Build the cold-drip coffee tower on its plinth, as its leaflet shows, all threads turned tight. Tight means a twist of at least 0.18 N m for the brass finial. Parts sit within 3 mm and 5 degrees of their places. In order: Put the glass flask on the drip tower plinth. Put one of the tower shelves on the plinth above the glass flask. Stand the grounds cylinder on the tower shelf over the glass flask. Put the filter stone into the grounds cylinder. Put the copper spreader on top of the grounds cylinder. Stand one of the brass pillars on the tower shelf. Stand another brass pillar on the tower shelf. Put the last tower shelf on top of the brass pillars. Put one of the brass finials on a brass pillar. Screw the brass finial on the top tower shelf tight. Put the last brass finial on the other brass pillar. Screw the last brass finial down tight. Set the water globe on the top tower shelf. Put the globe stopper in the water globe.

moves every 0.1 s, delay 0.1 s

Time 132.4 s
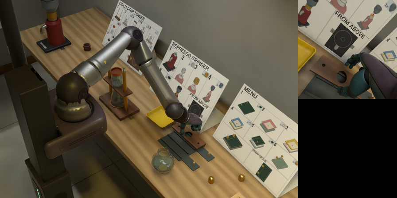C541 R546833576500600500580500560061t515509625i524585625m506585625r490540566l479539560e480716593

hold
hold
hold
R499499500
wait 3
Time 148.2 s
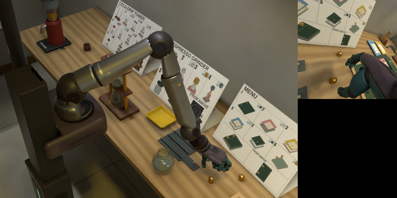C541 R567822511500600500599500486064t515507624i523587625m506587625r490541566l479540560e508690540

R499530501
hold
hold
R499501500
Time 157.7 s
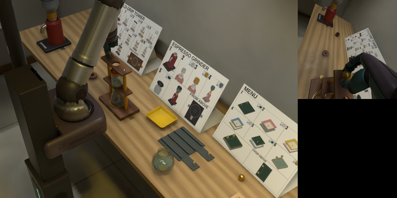C541 R448772647500600500489500599019t516528624i523561625m506561625r490543556l478542551e466656561

R499501498500518500500
R500500499500521500500
R501499499500523500500t501515496i499493498
R502499498501526500500
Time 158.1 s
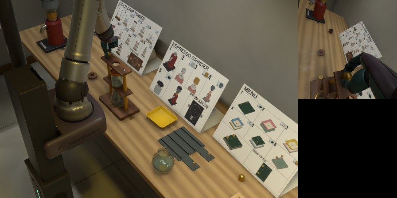C541 R447773648500600500508500600017t515528624i523560625m506562625r490543556l478542551e447651566

R502499498501528500500
R501498498500529499500
R502499498500534499500
R502499498500544499500
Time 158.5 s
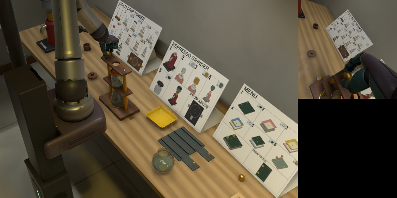C541 R448773648500600500538500592018t515529624i523560625m506562625r490543556l478542551e424651569

R501498498500554499500e433523509
R501498498500561499500
R501498498500564500500t501513496i500494498
R501499498501566500500t501511497i500495499m500494498
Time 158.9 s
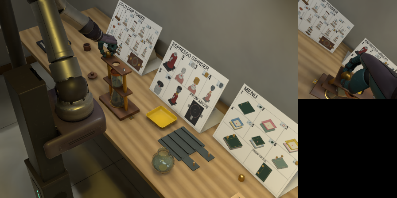C541 R448773648500600500584500554018t515528624i523560625m506562625r490543556l478542551e403658571

R500499497500566500500t501513497m500493498
R499499497500566500500t501515496i499494498
R499499497499565500500t501516496m499492497
R499499497499565501500
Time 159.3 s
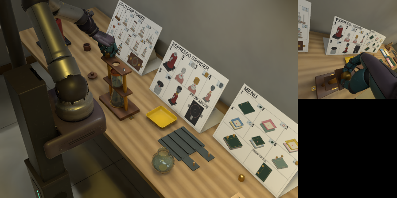C541 R448773648500600502598500481018t516529624i524560625m507563626r490543556l478542551e395669579

R499499497499566501500
R498499497500566501500
R498499497500565501500
R498499498500565501500
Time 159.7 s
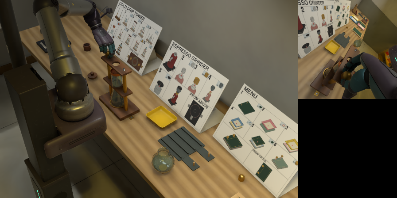C541 R449773647501600501558500419017t516529624i524561625m506563626r490543556l478542551e399681592

R498499498500562501500t501512496
R498499498500555501500t500509497i498495498m500493497
R498499499500543501500
R498499499500526501500t500511497
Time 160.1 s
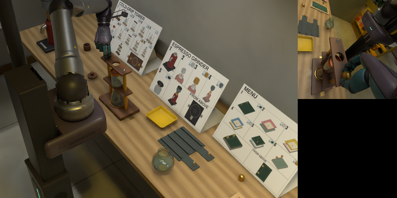C541 R448773647501600500493500400018t517529624i524561625m506563625r490543556l478542551e411689600

Rt500513496i499493498m500492497
Rt500515496
hold
R498499499501500500500
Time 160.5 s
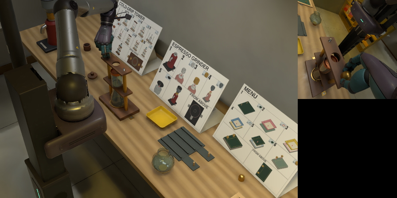C541 R448773647501600500477500403018t517529624i524561625m507562625r490543556l478542551e416690601

Rt499514496m499491497
hold
Rt499512497i499494498m499493497
Rt499505499i499497499m500497499
Rt500499500i500501500m500501500
Rt500497500i500503500m501503500
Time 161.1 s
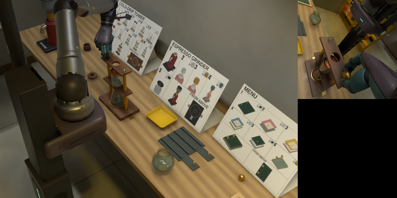C541 R448773647501600500476500403018t517528624i524561625m506562626r490543556l478542551e416690601

R499499499t500496500i500505500m500505500
Rt500496500
Rt500498500m500503500
Rt499500500i500502500m500503500r500499502l500499502
